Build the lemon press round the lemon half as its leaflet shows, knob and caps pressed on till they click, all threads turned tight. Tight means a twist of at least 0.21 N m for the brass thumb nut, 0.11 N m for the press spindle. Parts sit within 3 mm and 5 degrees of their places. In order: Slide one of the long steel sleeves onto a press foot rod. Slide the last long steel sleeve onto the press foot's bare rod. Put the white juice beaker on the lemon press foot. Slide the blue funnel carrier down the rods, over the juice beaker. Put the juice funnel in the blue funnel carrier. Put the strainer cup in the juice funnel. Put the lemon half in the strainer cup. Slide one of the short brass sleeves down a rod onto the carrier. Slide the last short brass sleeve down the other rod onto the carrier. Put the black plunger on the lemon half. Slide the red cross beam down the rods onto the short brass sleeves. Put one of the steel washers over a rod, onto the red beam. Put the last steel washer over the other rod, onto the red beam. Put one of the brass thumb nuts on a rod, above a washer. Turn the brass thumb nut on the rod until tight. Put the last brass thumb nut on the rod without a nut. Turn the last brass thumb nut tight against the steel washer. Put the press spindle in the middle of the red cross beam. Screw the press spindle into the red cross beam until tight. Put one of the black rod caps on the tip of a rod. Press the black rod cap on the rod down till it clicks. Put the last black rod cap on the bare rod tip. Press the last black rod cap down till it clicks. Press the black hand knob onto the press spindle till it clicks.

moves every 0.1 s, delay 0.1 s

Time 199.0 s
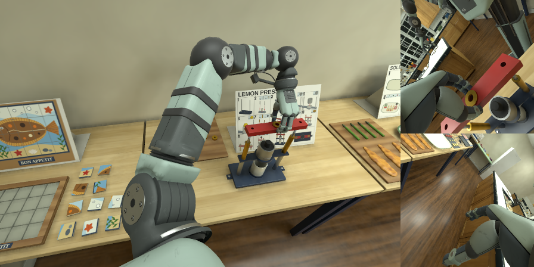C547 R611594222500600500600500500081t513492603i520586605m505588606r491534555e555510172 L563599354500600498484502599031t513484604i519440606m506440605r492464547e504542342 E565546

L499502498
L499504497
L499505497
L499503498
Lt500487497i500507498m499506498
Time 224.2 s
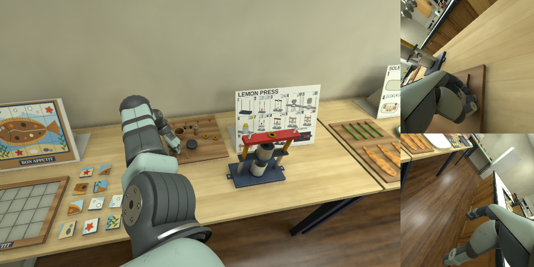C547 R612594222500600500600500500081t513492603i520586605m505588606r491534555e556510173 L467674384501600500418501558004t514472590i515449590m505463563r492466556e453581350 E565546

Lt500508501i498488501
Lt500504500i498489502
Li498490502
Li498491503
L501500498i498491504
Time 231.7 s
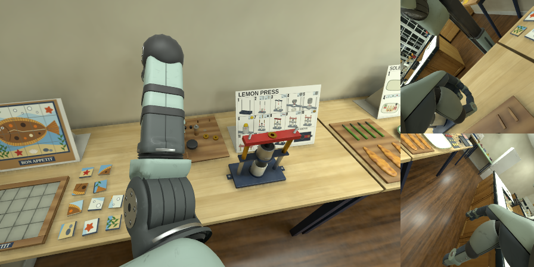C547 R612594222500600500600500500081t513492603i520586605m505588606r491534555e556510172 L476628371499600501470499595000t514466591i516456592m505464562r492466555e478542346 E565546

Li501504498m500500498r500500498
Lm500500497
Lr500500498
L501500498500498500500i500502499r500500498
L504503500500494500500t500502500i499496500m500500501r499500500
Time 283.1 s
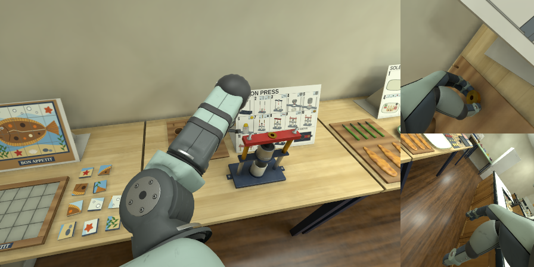C547 R611594222500600500600500500081t513492603i520586605m505588606r491534555e555510172 L521666404500600500517500401023t513479605i520443606m505444605r491465549e518560342 E565546

L512463483500501500500t501490497m500504498
L516458478500502500500r500499499
L517456476500502500500r500499499
L516456476500502500500
L517456477i500507498m500505499
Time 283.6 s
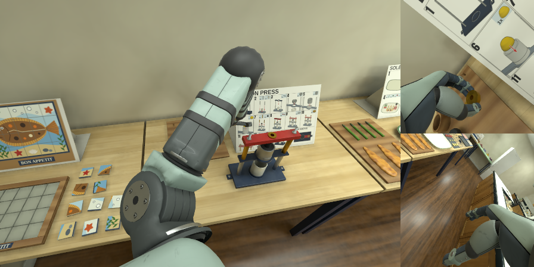C547 R611594222500600500600500500081t513492603i520586605m505588606r491534555e555510172 L529645394500600500514500401022t513479604i520443606m505444605r491464547e519539332 E565546

L518457477499502500500
L520458476
L523459476500502500500
L526461476500503500500
L528464476500504500500
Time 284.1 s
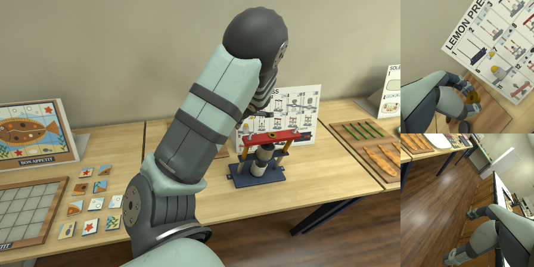C547 R611594222500600500600500500081t513492603i520586605m505588606r491534555e555510172 L541622381500600500510500400022t513479604i521444605m505444605r491464547e518523315 E565546

L531466476500504500500
L534468477499504500500
L536471478499505500500
L538473478500506500500
L539474477500505500500
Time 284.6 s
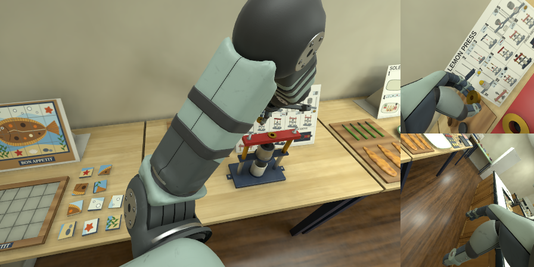C547 R611594222500600500600500500081t513492603i520586605m505588606r491534555e555510172 L562604368500600500500500400022t513479604i521444605m505444605r491464547e520517300 E565546

L539475477500505500500
L539477479500505500500
L537486484500505500500t502489497i499505498
L534497489500504500500
L521506495
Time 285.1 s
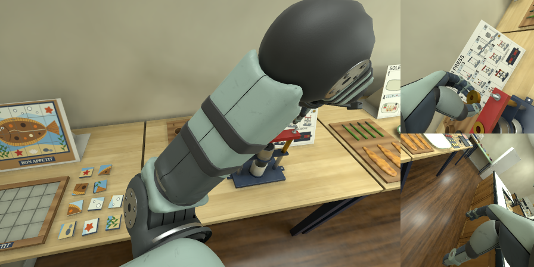C547 R611594222500600500600500500081t513492603i520586605m505588606r491534555e555510172 L582597359499600500492500400022t514479604i521444605m505444605r491464547e527520294 E565546

L508511499500501499500
L500507500
L497502499
L498499499
hold
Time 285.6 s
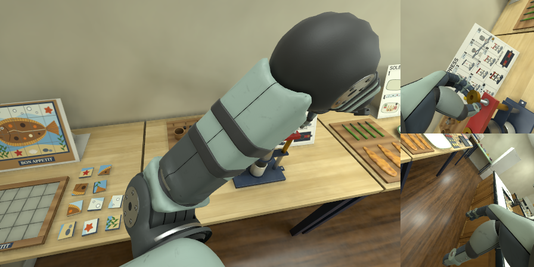C547 R611594222501600500600499500081t513492603i520586605m505588606r491534555e555510172 L584600359500600500491500400022t514479604i521443605m505444605r491464547e529521294 E565546

L499500500
L498502500501500502500
L497504499501500503500
L497505499
L498505499
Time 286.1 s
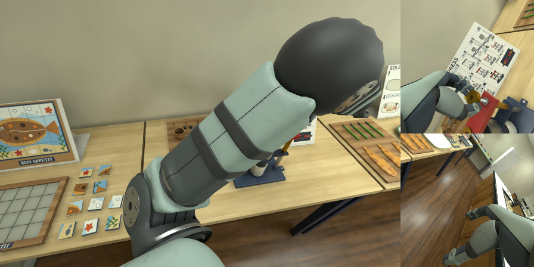C547 R611594222500600500600500500081t513492603i520586605m505588606r491534555e555510172 L583602359497600501491501400022t514479604i521443605m505444605r491464547e530523294 E565546

L498506499
L499507500
L499505500
hold
hold
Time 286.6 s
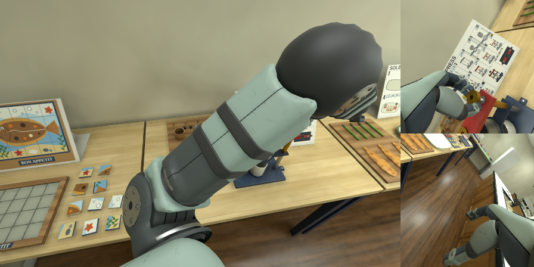C547 R611594222500600500600500500081t513492603i520586605m505588606r491534555e555510172 L583604359497600501491500400022t514479604i521443605m505444605r491464547e530524294 E565546

hold
hold
Lt500490498
L498500500
hold
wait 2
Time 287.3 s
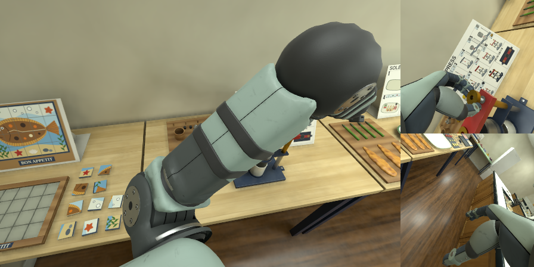C547 R611594222500600500600500500081t513492603i520586605m505588606r491534555e555510172 L583604359497600501491501400022t514479604i521443605m505444605r491464547e530523294 E565546

L498503500
L498507500
L498509500
L498508500
L498505500
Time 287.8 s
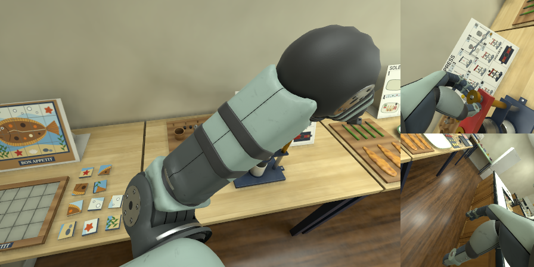C547 R611594222500600500600500500081t513492603i520586605m505588606r491534555e555510172 L583608359498600501491501400022t514479604i521443605m505444605r491464547e531525295 E565546

hold
hold
L498501501499503499500t500484496i498509498m499507497
L498501502499507498500t500481495i498510498m499508497e497498503
L498501501499514498500t500480494
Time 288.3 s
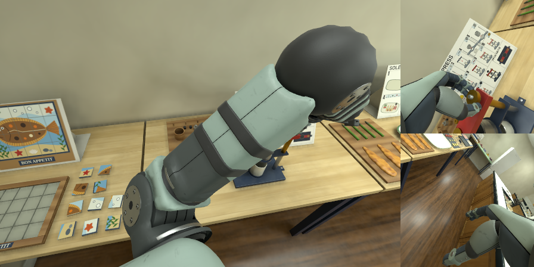C547 R611594222500600500600500500081t513492603i520586605m505588606r491534555e555510172 L583608359500600500483500401021t514479604i520444605m505446604r491464547e531524296 E565546

L498500501500523499500
L499501502500536500500i499511497
L499501501500546500500
L499500501499550500500
L500500501499551500500
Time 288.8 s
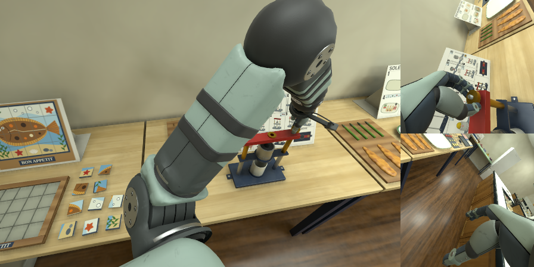C547 R611594222500600500600500500081t513492603i520586605m505588606r491534555e555510172 L584608359499600500419499441021t513478604i521444605m504446605r491464547e520519307 E565546

L500500500500551499500
L500500500500551499500
L500500499500551500500
L501500499500551500500
L501500498499551499500
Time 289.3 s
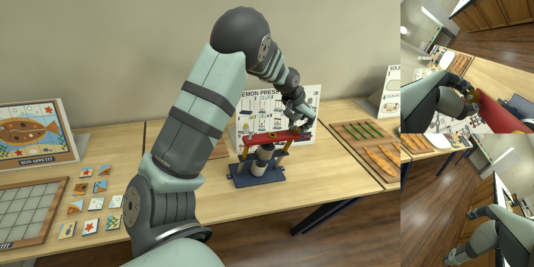C547 R611594222500600500600500500081t513492603i520586605m505588606r491534555e556510172 L585608359499600500406500533021t513479604i520444605m504446604r491464547e514530327 E565546

L500500497499550499500
L500500498500544500500
L500500498501535500500
L499500499500523500500
L498500499500513500500
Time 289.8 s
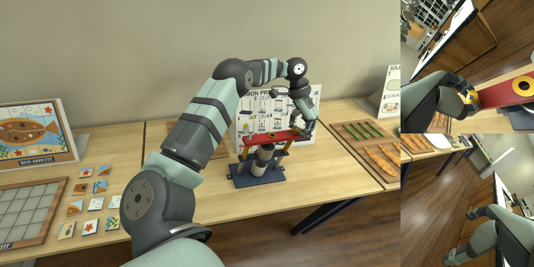C547 R611594222500600500600500500081t513492603i520586605m505588606r491534555e555510172 L584608359500600500446500584021t513478604i521444605m504446604r491464547e517555342 E565546

L498500499500506500500
L498500499500502500500
hold
hold
L499499499t501490498i499505499m500504499
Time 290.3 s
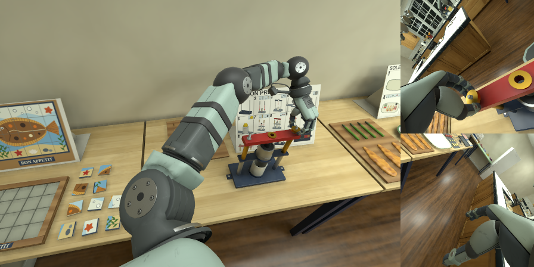C547 R611594222500600500600500500081t513492603i520586605m505588606r491534555e555510172 L584608359500600500449500586021t513478604i521444605m504445605r491464547e517557342 E565546

Lt501500500i500501500m500501500
L499499499500498500500t500501500i500499500m500499500
L499499499500496500500
L499499498500490500500t500501500i500499500
L499499498500483500500t500501500m500499500
L499499497500473500500t500505500i500495500m500495500
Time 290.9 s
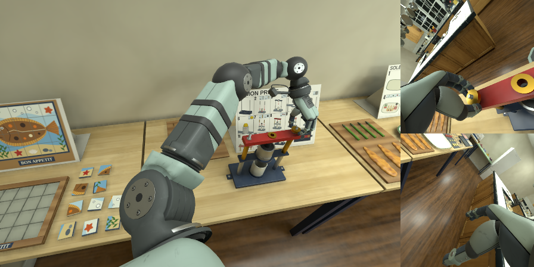C547 R611594222500600500600500500081t513492603i520586605m505588606r491534555e555510172 L584608359499600499432500573026t513481605i521441606m504443605r491464547e516551340 E565546

L499499497500464499500t500509500i499492500m500490500r500501504
L499497498501457499500t500509500e497450467
L499498500501452500500t500504500m501494500r500500505
L498499500501450500500m501498500r500501505
L498500501501450500500
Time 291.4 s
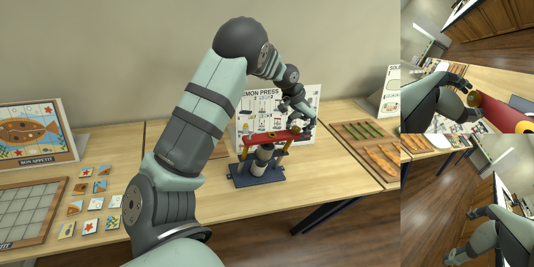C547 R611593222501600500600499500081t513492603i520586605m505588606r491534555e555510172 L584608359500600499400500504042t513489605i520434606m505434605r491465552e515526322 E565546

L498500500501449500500t500499500r500501503
L499500499500449500500
L500500498500450500500
L500500498500450501500
L500500498500450501500
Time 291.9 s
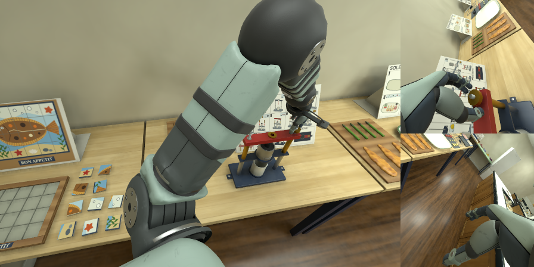C547 R611594222500600500600500500081t513492603i520586605m505588606r491534555e555510172 L583608360500600500449500414041t513488605i520434606m505434605r491466555e524520301 E565546

L500500498500450500500
L500501498500449500500
L500501498500449501500
L500501497500454501500
L500501497500461500500t500499500i500501500m500501500
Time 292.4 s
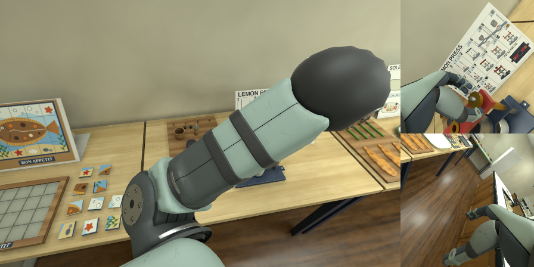C547 R611594222500600500600500500081t513492603i520586605m505588606r491534555e555510172 L583607360500600500538500408041t513488605i520434606m505434605r491466555e538532293 E565546

L499501498500471500500t500495500i500505500m500504500
L498501498500480500500m500505500
L498500499500488500500t500495500i500506500m500505500
L498499499500495500500t500496500i500506500m500505500
L498499500t500496500i500506500m500505500
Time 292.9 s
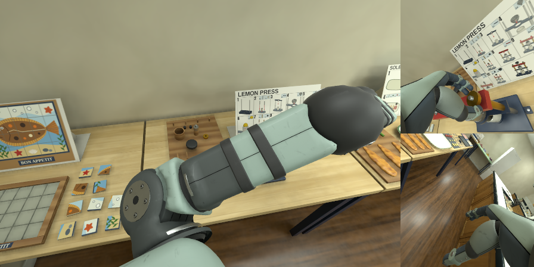C547 R611594222500600500600500500081t513492603i520586605m505588606r491534555e555510172 L583608359500600500562500422030t513483605i520440606m505440605r491466555e544541294 E565546

Lt500496500i500506500m500505500
L499500500499503500500t500501500i500506500m500505500
L499500500499507500500m500505500
L498500501500516500500i500501499m500505500
L499500500500526500500t500492498i499505498m500502499
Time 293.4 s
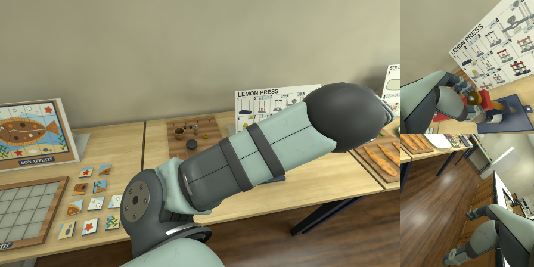C547 R611594222500600500600500500081t513492603i520586605m505588606r491534555e555510172 L583608359500600500552500414025t513484605i520446606m505447605r491466555e542537294 E565546

L499499499500537500500t501483496i499507497m500503498r500500498
L499499500500545500500t501482496i499509498m500503498e477471498
L499499500500548499500m500505498r500500498
L499499500499548499500t501482496i498511497r500500498
L500499500499549500500t501481495i498513496m499507497r500500498
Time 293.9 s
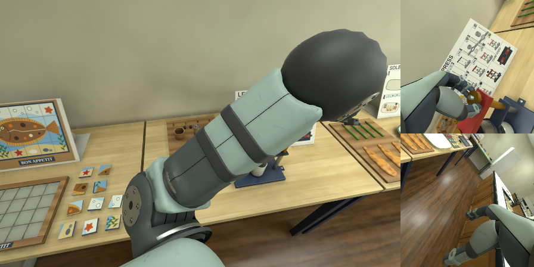C547 R611594222500600500600500500081t513492603i520586605m505588606r491534555e555510172 L583608360499600500462500407021t513479604i521445606m505446605r491466553e529522295 E565546

L500499500500549500500m499508497r500500498
L499499500500549499500r500500498
L499499500499549500500t501483495i498512496m500506497r500500498
L500499499499549500500t502481495i497513496m500507497r500499498
L499499499500549500500t502481494r500499498
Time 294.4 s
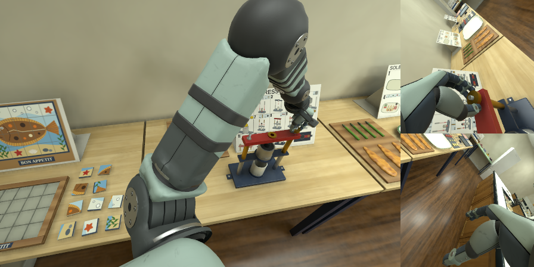C547 R611594222500600500600500500081t513492603i520586605m505588606r491534555e555510172 L584608359500600500403500476021t512480604i520445606m505447604r491465550e517521314 E565546

L499499499500549500500t502482495m500506498r500499498
L500499498500549500500r500499498
L500499498500550500500t501481494m500507497
L500499497499549500500t501482495m500506498
L499499498500543500500
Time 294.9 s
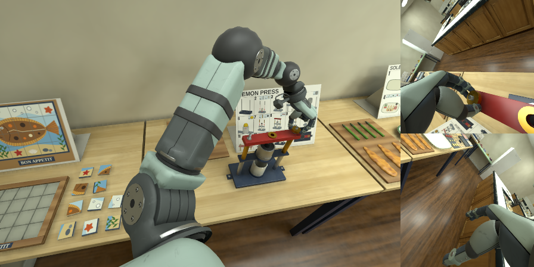C547 R611593222500600500600500500081t513492603i520586605m505588606r491534555e555510172 L585608358500600499418500557021t512480605i520446606m505448604r491464547e516540335 E565546

L498499499501535500500t502480494
L498499499500524500500t501480494m500506497
L497499500500514500500
L497499499500507500500
L498499499t500482495i498515495
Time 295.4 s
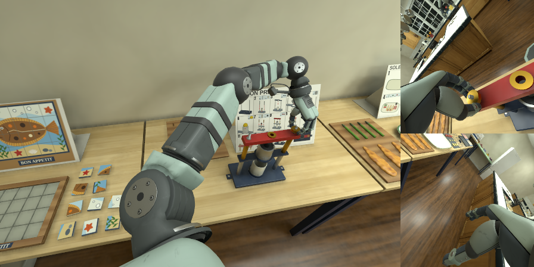C547 R611594222500600500600500500081t513492603i520586605m505588606r491534555e555510172 L584608359501600500449500586021t513478604i520444606m505446605r491464547e517558342 E565546

hold
hold
Lt501485496i498513496m500507497
L499499499500498501500t500494499i499506499m500503499
L499499499500497501500t501500500i500499500m500499500
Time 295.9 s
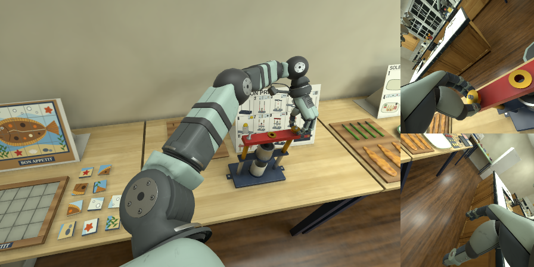C547 R611594222500600500600500500081t513492603i520586605m505588606r491534555e555510172 L584608359501600500449500586022t512479605i521444606m505445605r491464547e517558342 E565546

L499499499500495501500t500501500
L499500499500489501500i500499500
L500500497500482501500t500501500m500500499
L500499496499472500500t500503500i499499500m500499500e498458482
L500498498499463500500t500506500i499494499m500494500r500501502e495448474
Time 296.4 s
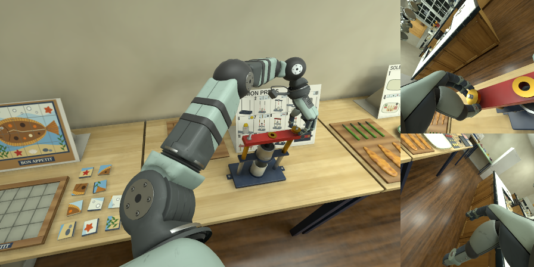C547 R611594222500600500600500500081t513492603i520586605m505588606r491534555e555510171 L585608358500600499427500569026t512481605i521442607m505444605r491464547e516546337 E565546

L498498499500456500500t501509500i499491499m500491501r500501504
L498499499501451500500t501509499m500492500r500501504
L498499500501449501500t501504500i500496500r500501505
L498499500501449501500t500499500r500501504
L499499500501449500500t500498500r500501504
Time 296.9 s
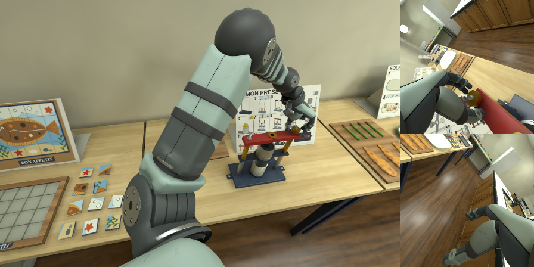C547 R611594222500600500600500500081t513492603i520586605m505588606r491534555e555510172 L584608359500600499401500484043t513489604i520433606m505435605r491466553e516523318 E565546

L499499500501449500500i500501499
L499500499501449500500
L499500498500449500500
L500500498500449500500
L500499498500449501500
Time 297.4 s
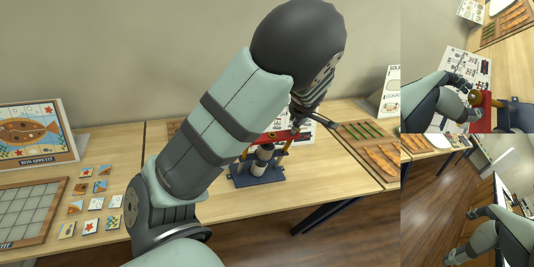C547 R611594222500600500600500500081t513492603i520586605m505588606r491534555e555510172 L583608360500600500468500405041t513488604i520434605m505434605r491467555e527521298 E565546

L500500498500449501500
L500501498500450500500
L500501498500454500500
L500500498500460501500t500499500m501501500
L499500498500470501500t500496500i500504500m501504500
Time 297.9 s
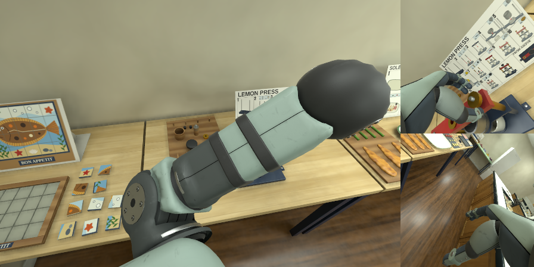C547 R611594222500600500600500500081t513492603i520586605m505588606r491534555e555510172 L583608360500600500546500411041t513488604i520434605m505434605r491467555e541536294 E565546

L499501498500480500500t500495500m500505500
L498500499500489500500t500495500i500504500m500505500
L498499499500495500500t500496500i500504500m500505500
L498499499500498500500t500496500i500504500m500505500
L499500500500500500500m500505500
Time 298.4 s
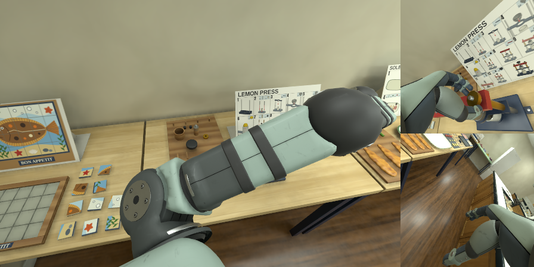C547 R611594222500600500600500500081t513492603i520586605m505588606r491534555e555510172 L583608359500600500564500423028t513482604i520441605m505443605r491467555e545542294 E565546

L499500501500504500500t500501500i500503500m500505500
L498500501500508500500i500503500m500505500
L498500500500516500500i500504500m500499500
L498499500500526500500m500499500
L499499500499536500500i500504500
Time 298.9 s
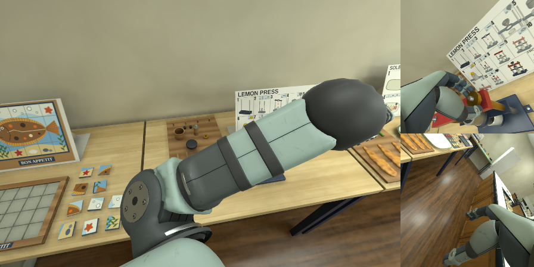C547 R611594222500600500600500500081t513492603i520586605m505588606r491534555e555510172 L583608359500600500542500409026t513483604i520445605m505445605r491467555e540535293 E565546

L499499500499545500500i500502500
L499499500500549499500t500493499m500503499r500500499e475473503
L499500500500549499500t500484497i499505499m500507498r500500498
L499500500499549499500t501479494i499508497m500510496
L500499500499549499500t501483496m500507497r500500497
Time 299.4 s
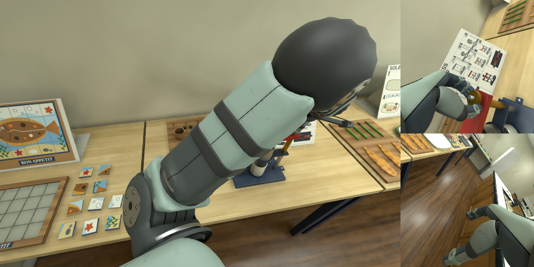C547 R611594222500600500600500500081t513492603i520586605m505588606r491534555e555510172 L583608360500600500446500416021t513479604i520445605m506447605r491467554e527521298 E565546

L500499500500549500500t500487497i499510497
L500499499500549500500t500488498i499509498m499506498r500500498
L500499499500549500500t500487497m499507498r500500498
L500499498500549500500t501484496i498510497r500500498
L499499498500549500500t501482495m500508497r500500498
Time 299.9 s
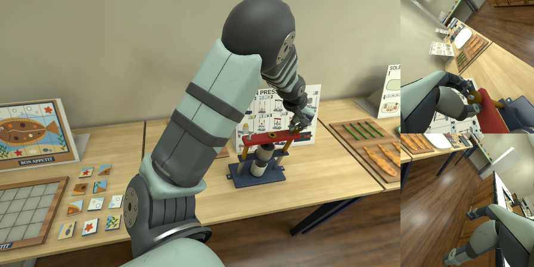C547 R611594222500600500600500500081t513492603i520586605m505588606r491534555e555510172 L584608359500600500401500484021t513480604i520445605m505447605r491466551e516523317 E565546

L500499498499550500500t501483495r500499498
L500499497499550500500t501486497i499509498m500506498r500499498
L499499497499549499500t501487497i499508498
L499500497500544500500m500505498r500499498
L498500498501535500500t501485496
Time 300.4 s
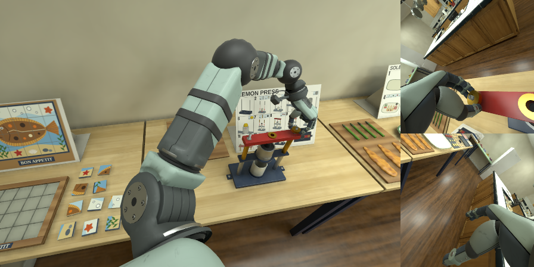C547 R611594222500600500600500500081t513492603i520586605m505588606r491534555e555510171 L585608358500600500428500570021t513480605i519445606m505448605r491465548e516546338 E565546

L498499499500524500500t500484495i499510497m500506497r500499499
L497499499499514500500t500482495m500508497r500499499
L497499498499507500500i499513496m500509496
hold
Lm499510496
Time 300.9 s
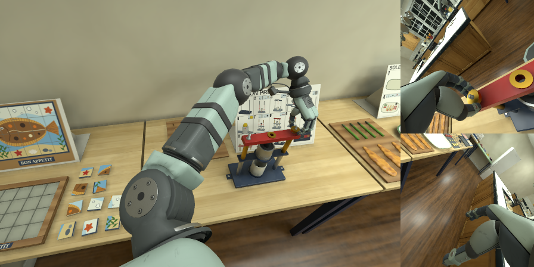C547 R611594222500600500600500500081t513492603i520586605m505588606r491534555e554510172 L584608359501600500449501586020t513478604i521444606m506447605r491464546e517558342 E565546

hold
Lt501486496i498511496m499509496
Lt500494499i499505499m500504499
L498499499500499501500t501500500i500499500m501500500
L498499499500498501500t500501500m501499500
L498499498500496501500t500501500
L498500497500490501500t500502500i500500499m500500499
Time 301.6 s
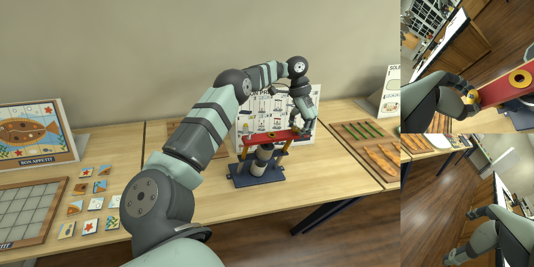C547 R611594222500600500600500500081t513492603i520586605m505588606r491534555e555510172 L584608359500600500447500585024t513479604i521441606m506443606r491464546e517558342 E565546

L499500497500483500500t500503500i500499500m500499499
L500499496500474500500t500506500i500494499m500494499r500501502e498460484
L500499497500465500500t500509500i499490499m500489499r500501504e498449475
L499498499500458500500t500507500i499493499m500491500r500501504
L499498500500452500500t500504500i499497500m500495500r500501505
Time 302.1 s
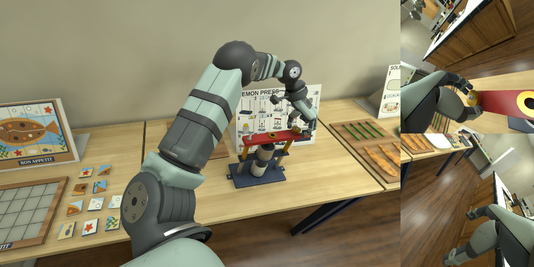C547 R611594222500600500600500500081t513492603i520586605m505588606r491534555e555510172 L584608359500600499407501536042t513488604i520433605m506434605r491465550e516536331 E565546

L498499500501449500500t500501500r500501505
L498499500501449501500t500499500
L498499500501449501500r500500503
L499499499501448500500
L499499499501448500500
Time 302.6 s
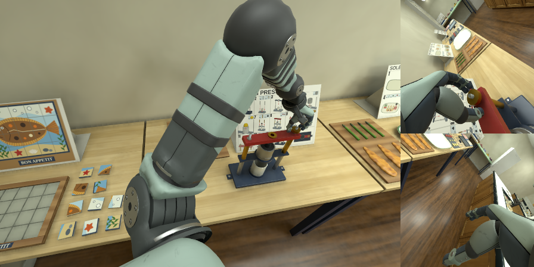C547 R611594222500600500600500500081t513492603i520586605m505588606r491534555e555510172 L583608360500600500419500442041t513487604i520434605m506433605r491466555e520520309 E565546

L500499498500448500500
L500500498500448500500
L500500498501449500500
L500500498500449501500
L500500498500448501500
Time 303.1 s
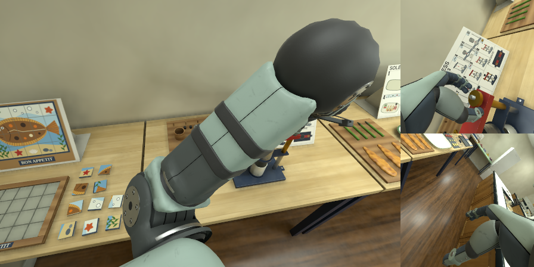C547 R611594222500600500600500500081t513492603i520586605m505588606r491534555e555510173 L583608360500600500495500400041t513487604i520434605m506433605r491466555e533525294 E565546

L500501498500451500500
L500501497500458500500
L499501498500467500500t500497500i500503500m500503500
L499500498500477500500t500495500i500505500m500505500
L499500498500486500500
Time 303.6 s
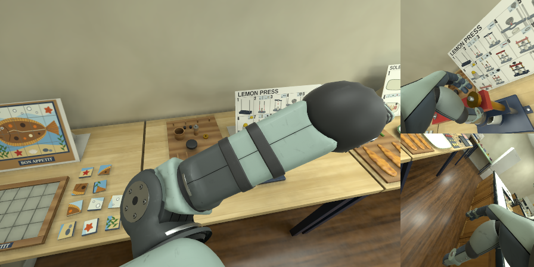C547 R611594222500600500600500500081t513492603i520586605m505588606r491534555e555510172 L583608359500600500563500422037t513485604i520436605m506436605r491466555e544541294 E565546

L498500499500493500500t500496500i500505500m500504500
Lt500496500i500505500m500504500
Lm500504500
L499499500499502500500t500502500i500505500m500504500
L498499501500506500500t500502500i500504500m500504500
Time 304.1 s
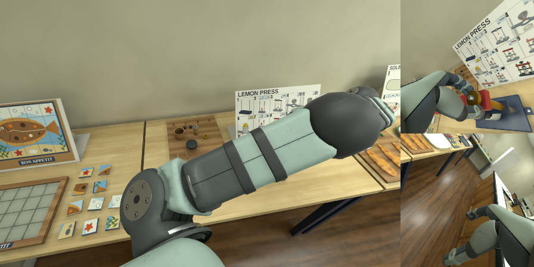C547 R611594222500600500600500500081t513492603i520586605m505588606r491534555e555510172 L583608359500600500567500426027t513482604i520443605m506442605r491466555e545543295 E565546

L498500501500513500500i500505500m500504500
L498500500500523500500i500505500m500504500
L498499500500534500500i500505500m500504500
L499499499499544500500i500499500m500504500
L500499499499549499500m500505500
